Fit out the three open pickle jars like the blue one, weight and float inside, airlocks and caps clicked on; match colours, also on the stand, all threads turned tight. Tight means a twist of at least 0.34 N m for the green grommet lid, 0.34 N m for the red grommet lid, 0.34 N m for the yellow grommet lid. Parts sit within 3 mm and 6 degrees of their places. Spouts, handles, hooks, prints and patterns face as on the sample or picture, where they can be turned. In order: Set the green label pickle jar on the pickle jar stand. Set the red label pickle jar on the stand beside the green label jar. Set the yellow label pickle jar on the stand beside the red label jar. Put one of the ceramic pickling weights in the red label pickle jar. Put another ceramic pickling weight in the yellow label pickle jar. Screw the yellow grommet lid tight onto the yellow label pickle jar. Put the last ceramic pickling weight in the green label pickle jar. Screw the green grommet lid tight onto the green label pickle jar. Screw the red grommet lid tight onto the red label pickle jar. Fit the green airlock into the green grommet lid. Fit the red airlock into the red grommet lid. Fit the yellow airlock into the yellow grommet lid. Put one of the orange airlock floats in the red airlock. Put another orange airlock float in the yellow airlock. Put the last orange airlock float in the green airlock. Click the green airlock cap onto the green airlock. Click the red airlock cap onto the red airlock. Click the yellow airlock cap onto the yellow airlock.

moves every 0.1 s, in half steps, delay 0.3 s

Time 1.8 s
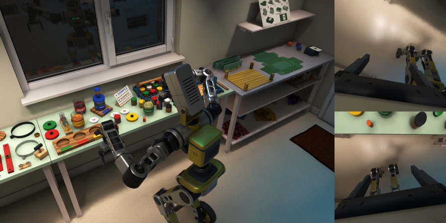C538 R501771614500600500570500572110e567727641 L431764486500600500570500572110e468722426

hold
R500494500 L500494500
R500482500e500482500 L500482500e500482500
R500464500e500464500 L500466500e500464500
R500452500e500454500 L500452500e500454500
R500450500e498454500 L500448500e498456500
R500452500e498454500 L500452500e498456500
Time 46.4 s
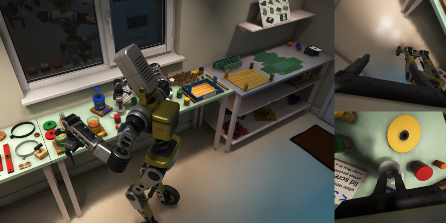C538 R410808653499600500514500401021e479737676 L395745472500600500537500593110e452704431

R442452421
R442454421
R442454421
R442456421
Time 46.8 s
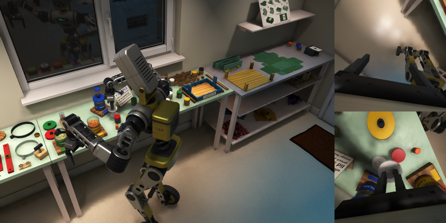C538 R398796636500600500514500401021e464734672 L395745472500600500537500593110e452704431

R440458419
R441464417
R442472419
R449490430
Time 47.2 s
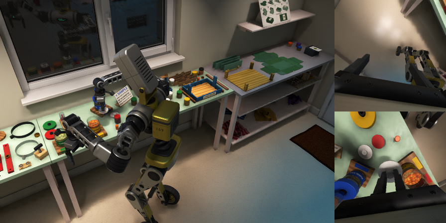C538 R386787619500600500514500401021e447731662 L395745472500600500537500593110e452704431

R460508445
R477524469
R491530489
R498522500
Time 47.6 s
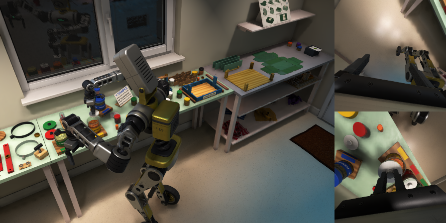C538 R374782603500600500514500401021e433729647 L395745472500600500537500593110e452704431

R500512502
hold
hold
hold
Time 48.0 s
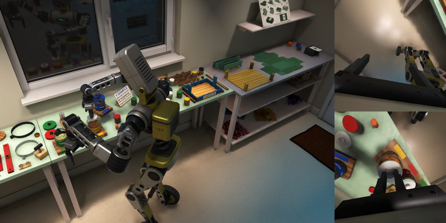C538 R372787600500600500514500401021e430731643 L395745472500600500537500593110e452704431

R502506500
R502516502
R500532502
R500542500
R500540500
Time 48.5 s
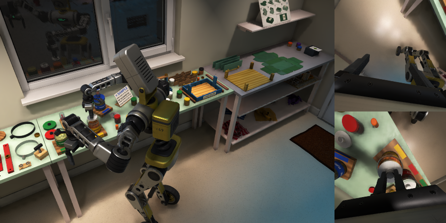C538 R372788600500600500514500401021e431732644 L395745472500600500537500593110e452704431

R500530500
R500520500
R500514500
hold
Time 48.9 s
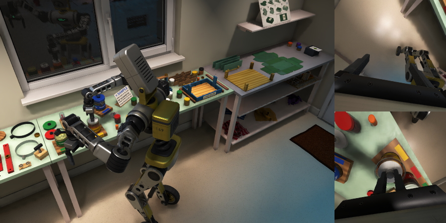C538 R372796601500600500514500401021e431736643 L395745472500600500537500593110e452704431

R500502500500500500510
hold
hold
hold
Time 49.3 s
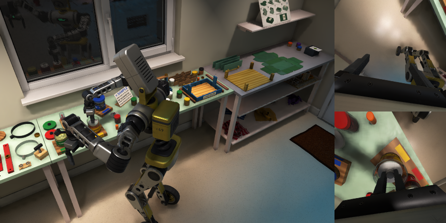C538 R372799601500600500514500401021e431737643 L395745472500600500537500593110e452704431

R502498500
R502488500e500484502
R500474500e500480502
R504458502500496500500
R513452507500488500500
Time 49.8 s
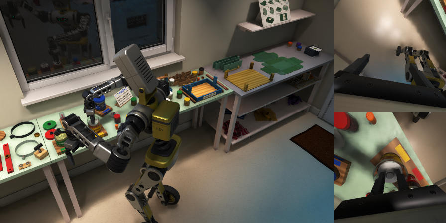C538 R373799601500600500514500401031e431737643 L395745472500600500537500593110e452704431

R536466524498470500500
R562490543500454500540
R579506555500444500540
R586514560500440498540
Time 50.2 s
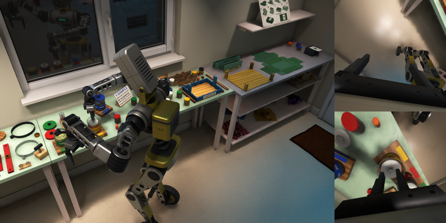C538 R375790602499600500521500402031e432732645 L395745472500600500537500593110e452704431

R590518560500442498539
R590520560500442498500
R588522562500442498500
R588524560500444498500
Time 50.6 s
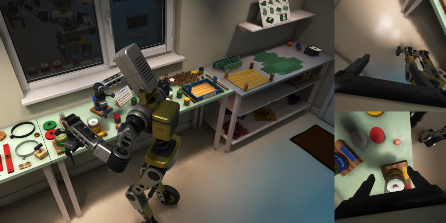C538 R391792614499600500559500419104e444732659 L395745472500600500537500593110e452704431

R588526560500446500500
R588528560500446500500
R584532557500446498500
R583538555500446498500
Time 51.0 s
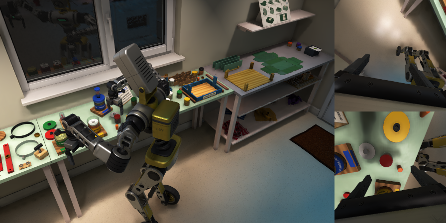C538 R411796627500600500587500450110e463733672 L395745472500600500537500593110e452704431

R571548550500454500500
R556554540500464500500
R532550522500478498500e528502501
R511540507
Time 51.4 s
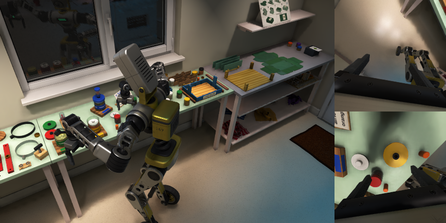C538 R429804639500600499599500488110e486735678 L395745472500600500537500593110e452704431

R500524502
R500512500500500500500
hold
R500500500
